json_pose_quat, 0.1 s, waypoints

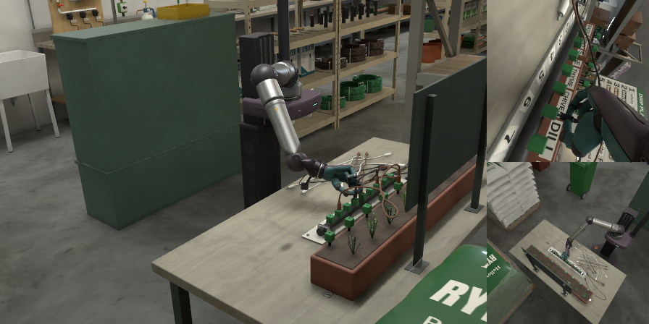R 635 -366 78, 88 -29 -38, 34 94 6, 1, tips 17 35 106, 19 57 108, 6 45 63, -10 43 56, -22 42 51. Base. Camera 1400 -1743 845, -63 68 -38, 75 66 -6
{"arm": {"position": [0.635, -0.366, 0.078], "rotation": [0.553, 0.159, 0.815, -0.073], "gripper": 0.001, "thumb": [0.017, 0.035, 0.106], "index": [0.019, 0.057, 0.108], "middle": [0.006, 0.045, 0.063], "ring": [-0.010, 0.043, 0.056], "little": [-0.022, 0.042, 0.051]}, "base": [0.000, 0.000, 0.000]}

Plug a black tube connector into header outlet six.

{"arm": {"position": [0.634, -0.366, 0.065], "rotation": [0.551, 0.161, 0.816, -0.071], "gripper": 0.000, "thumb": [0.020, 0.053, 0.096], "index": [0.022, 0.041, 0.097]}}
